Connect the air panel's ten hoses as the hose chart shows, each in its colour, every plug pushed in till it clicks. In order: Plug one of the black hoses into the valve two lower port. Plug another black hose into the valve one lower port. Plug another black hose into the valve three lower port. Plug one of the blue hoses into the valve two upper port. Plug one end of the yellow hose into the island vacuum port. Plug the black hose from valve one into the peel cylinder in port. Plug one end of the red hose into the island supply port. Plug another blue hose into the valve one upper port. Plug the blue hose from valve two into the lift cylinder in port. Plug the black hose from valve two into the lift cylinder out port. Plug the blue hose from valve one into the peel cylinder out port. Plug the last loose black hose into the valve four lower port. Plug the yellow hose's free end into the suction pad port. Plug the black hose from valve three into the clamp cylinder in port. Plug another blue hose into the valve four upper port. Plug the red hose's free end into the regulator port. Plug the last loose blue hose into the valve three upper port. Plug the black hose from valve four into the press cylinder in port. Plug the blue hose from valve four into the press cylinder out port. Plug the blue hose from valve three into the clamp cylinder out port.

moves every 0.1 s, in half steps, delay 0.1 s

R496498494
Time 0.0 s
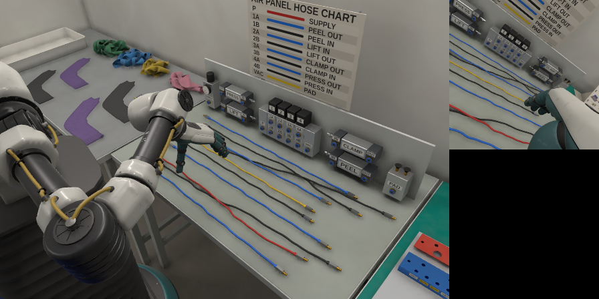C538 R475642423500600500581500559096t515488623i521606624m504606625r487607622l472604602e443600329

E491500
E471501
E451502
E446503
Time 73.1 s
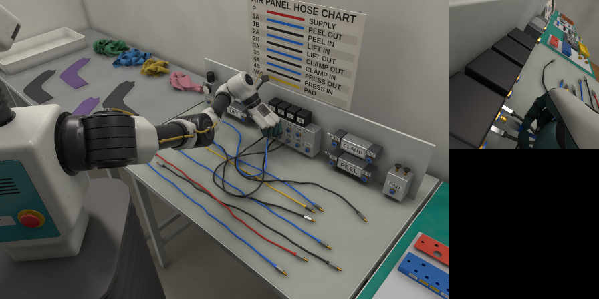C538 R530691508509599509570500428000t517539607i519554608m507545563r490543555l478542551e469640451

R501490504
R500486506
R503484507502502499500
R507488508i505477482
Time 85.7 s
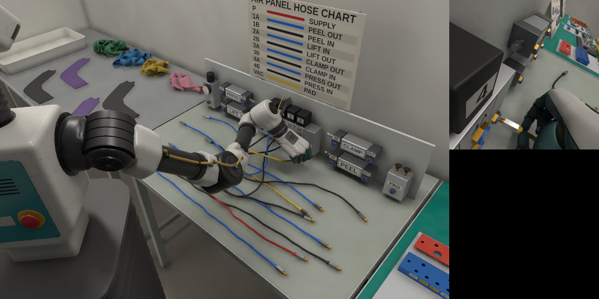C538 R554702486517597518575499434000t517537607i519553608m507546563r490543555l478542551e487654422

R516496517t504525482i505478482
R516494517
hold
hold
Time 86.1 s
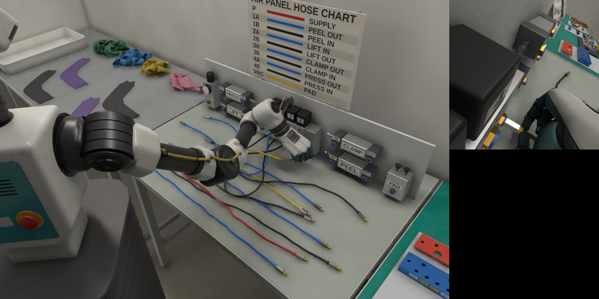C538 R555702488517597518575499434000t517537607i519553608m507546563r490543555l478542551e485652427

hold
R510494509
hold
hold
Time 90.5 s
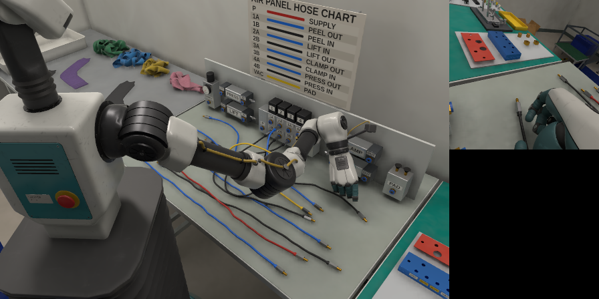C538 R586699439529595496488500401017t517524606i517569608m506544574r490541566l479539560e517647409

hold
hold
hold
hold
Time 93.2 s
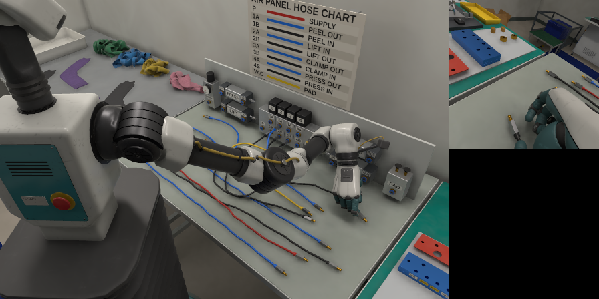C538 R587705428529595488461500408017t517524606i517569608m506544574r490541566l479539560e518645413

R496526500
R495510499
R492504498
Rt500504501i500496501
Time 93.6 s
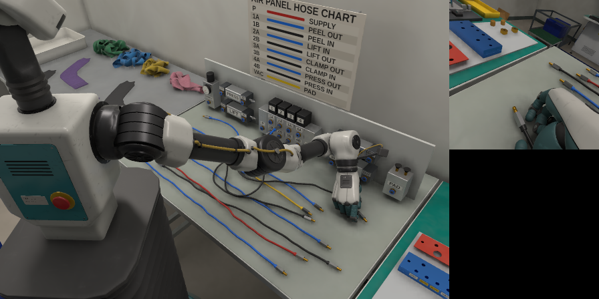C538 R588711429529595487460500408017t517525605i517569607m506544574r490541566l479539560e515643424

hold
Ri500496501
Ri501495500
Rt500504500
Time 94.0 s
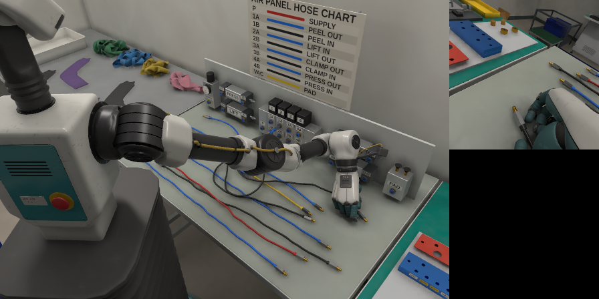C538 R588711429529595488460500408015t518526606i517567608m506544574r490541566l479539560e515643424

Rt499499500i500495500
Ri500495500
hold
Ri500496501
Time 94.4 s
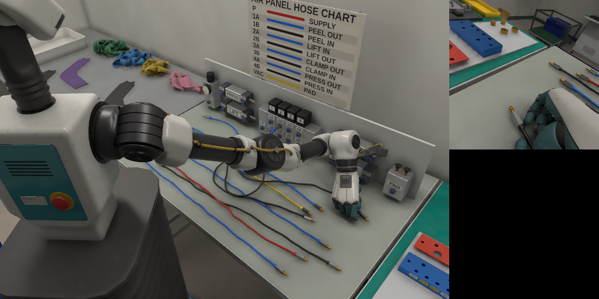C538 R588711429529595488460500408013t518526606i518563607m506544574r490541566l479539560e515643424

Ri500495501
hold
Ri501495500
Ri501495500
Ri501495500
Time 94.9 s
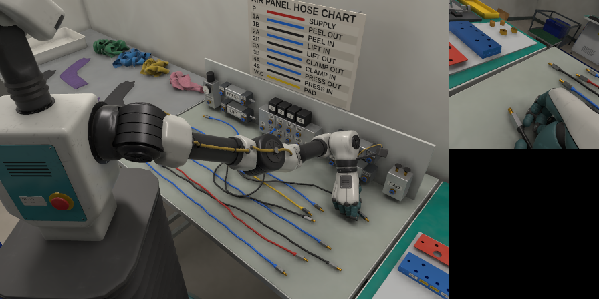C538 R588711428529595487460500408011t518525606i518559608m506544574r490541566l479539560e515643424

Ri500495500
Ri500495500
Ri500495500
Ri501495500
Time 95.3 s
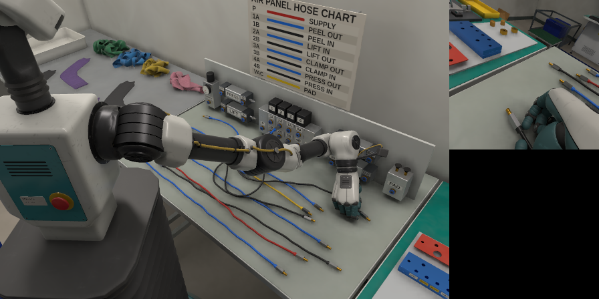C538 R588711428529595487460500408009t517525606i519555608m506544574r490541566l479539560e515643424

hold
Ri501495500
Ri499500500
Rt500510498i501492495m500500498r500500499l500500499
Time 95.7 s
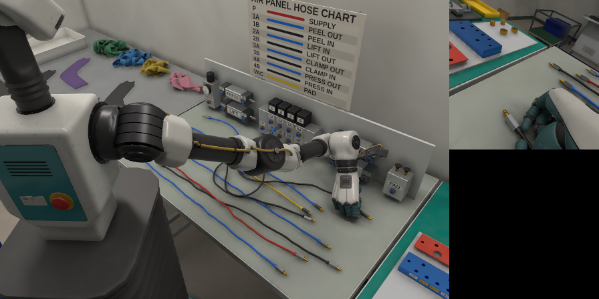C538 R588711428529595487460500408007t518525605i520551608m506544574r490541566l479539560e515643424

Rt501519493i503484488m500500497r500500497l500500497
Rt503525489i505480483l501500497
R492496493t503524489i504481484m500500497r500500497
R491488492t503523488m500500497r500500497l501501497
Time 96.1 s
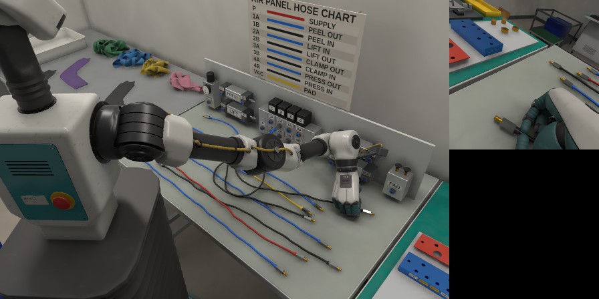C538 R588711429529595488460500408000t518533604i520548606m506544572r490540563l479539557e514643424

R491480492t503523487i505479482m500500497
R494470494t503523485m500500497r500500497
R495462496t503520487i505481483m500500497r500500497l500500498
R494458497t502516490i504484487m500500497l500500498
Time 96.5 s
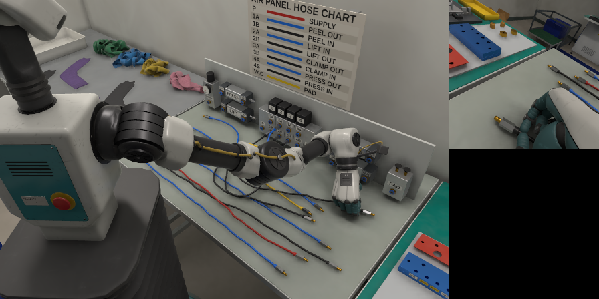C538 R587708428529595487460500408000t517535607i520549608m506544568r490540560l479540554e516645418

R494466497t502512493i503488490m500500497r500501497l500500498
R496480498m500500497l500501498
Ri503488490m500500497
Rm500501498r499501499
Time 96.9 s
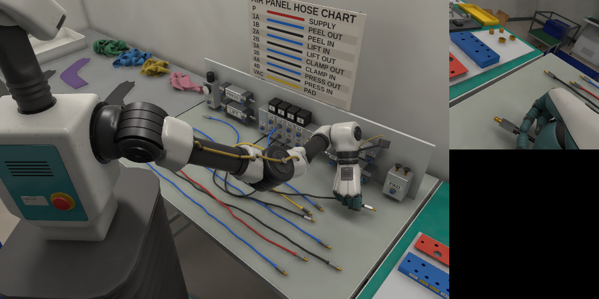C538 R587702428529595487460500408000t517535607i519549608m506544564r491541557l479541552e518644413

R495496499l500501499
R493496500500498500500r499501499
R490496503498492497500r500501499
R487494510498486492500
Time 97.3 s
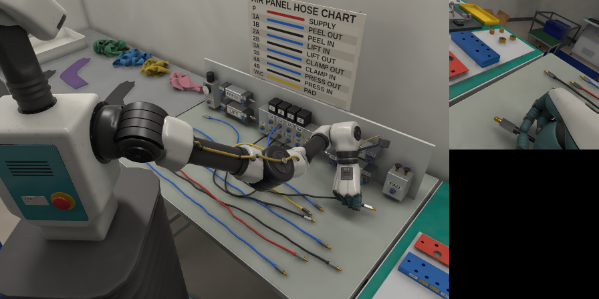C538 R587703429529595488461500408000t517535607i519550608m506545563r490542556l478542551e518644413

R480492518497476488500r500501500
R476492523495468484500
R474494527496464486500
R474494531497464488500
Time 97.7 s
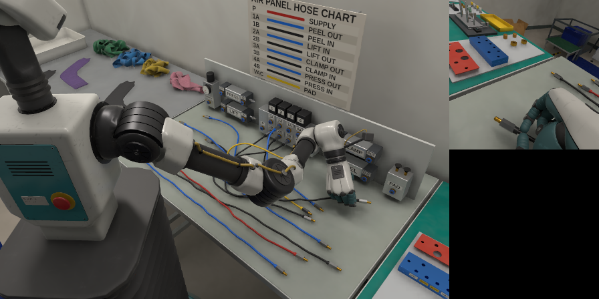C538 R584702433540591491479500402000t517535607i519550608m506545563r490543556l478542551e517648404

R475492533499462491500t501513492i503486489
R475494533500462496500t501512493i503487490
R473494534501460497500
R473494534501460497500
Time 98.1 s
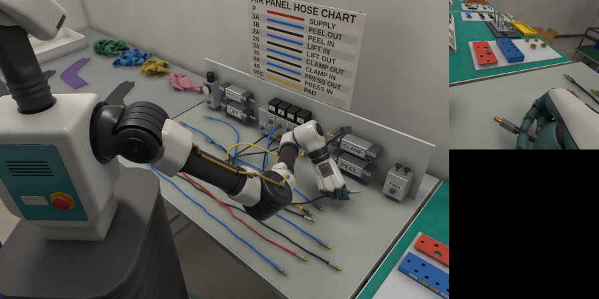C538 R580701440545589502506500400000t518535607i519549608m506545563r490543556l478542551e515652397

R475492533501460497500
R475492533501462497500
R473492534502460499500
R475494533500460500500
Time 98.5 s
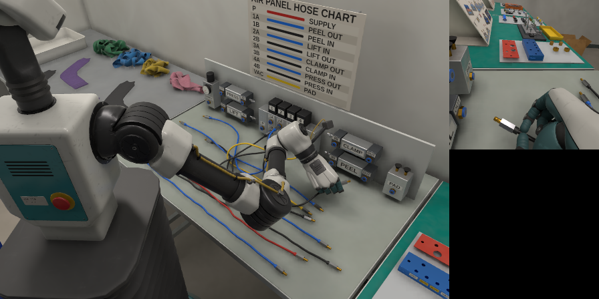C538 R575700448544588515533500406000t518535607i519549608m506545563r490543556l478542551e514653391

R475492533500460500500
R475492533499462503500
R478492534496462505500
R478494534493464508500
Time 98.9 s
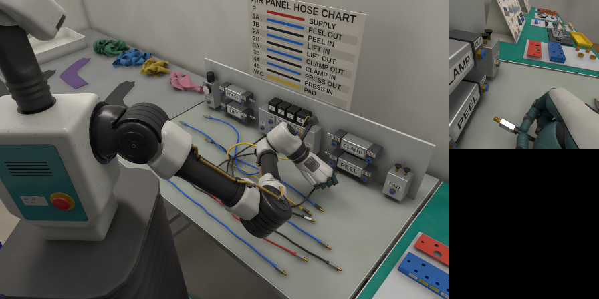C538 R570699455537589527558500419000t518535607i519549608m506545563r490543556l478542551e514653386

R483500535492466509500
R492504537492470509500
R500508532495478507500
R503508526496486505500
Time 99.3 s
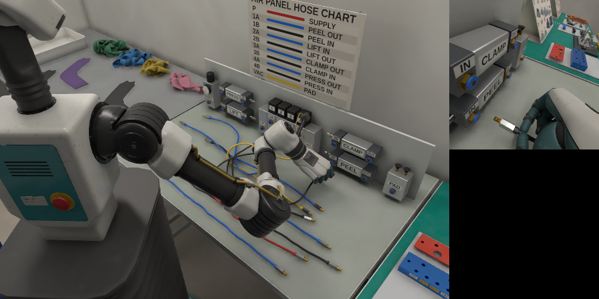C538 R567700462525593528575500434000t518535607i519549608m506545563r490543556l478542551e513654387

R503506512
R499500505
hold
hold
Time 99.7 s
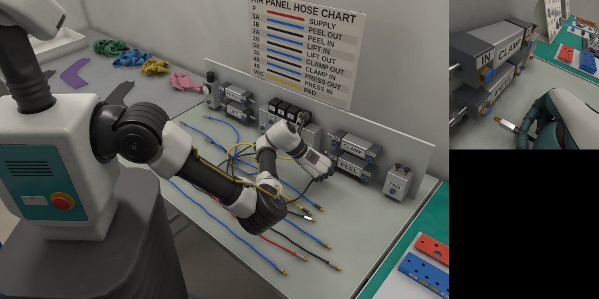C538 R567702465522593528578500438000t518535607i519549608m506545563r490543556l478542551e511656390

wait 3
R500498500
hold
R500498500
hold
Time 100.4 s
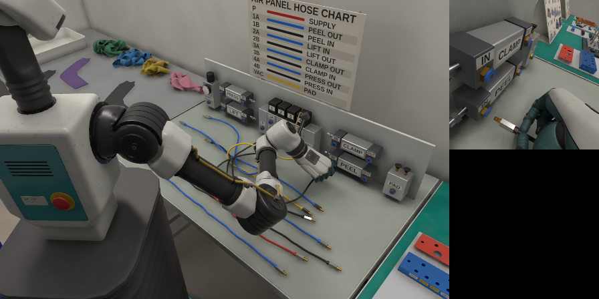C538 R568702465523593528578500437000t518535607i519549608m506545563r490543556l478542551e511656390

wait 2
R505496504
R511498507
R512498509
R507496508
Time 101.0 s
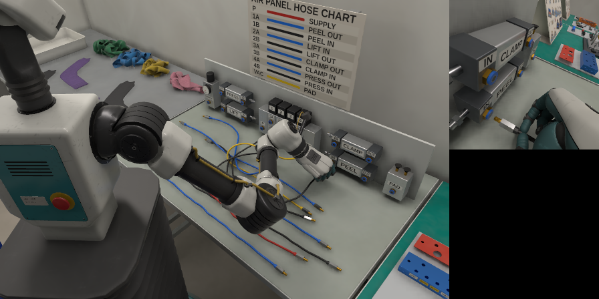C538 R569702466522593528578500437000t518535607i519549608m506545563r490543556l478542551e511656391

R504496507
R503496505
R502496503
hold
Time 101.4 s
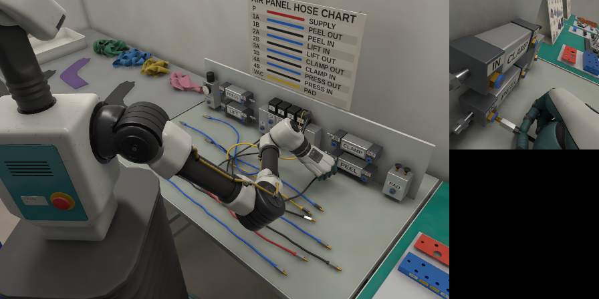C538 R570702467522593528578500437000t518535607i519549608m506545563r490543556l478542551e511657394

hold
Rt501514492i503485489
R501496502
R506498506t502517490i504483487
R511498512t502519488i504482485
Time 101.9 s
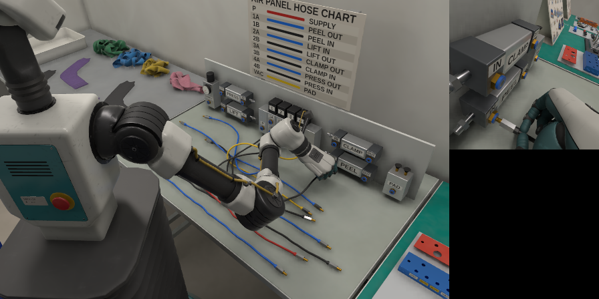C538 R571702467523593528578500437000t518535607i520549608m506545563r490543556l478542551e511657394

R516498516t503521486i505480482
R518496520t503523484i505479480
Rt503524483i506478479
R508496514
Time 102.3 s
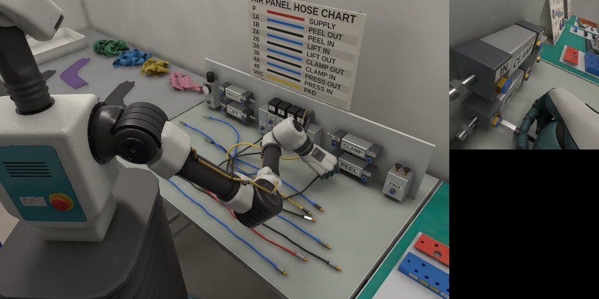C538 R573702469522593528578500437000t518535606i520549608m506545563r490543556l478542551e510657397

Ri506478480
hold
hold
R504496507t503522485i505480482m500500501l500500501
R499496503t501513492i502492492m500500502r500498503
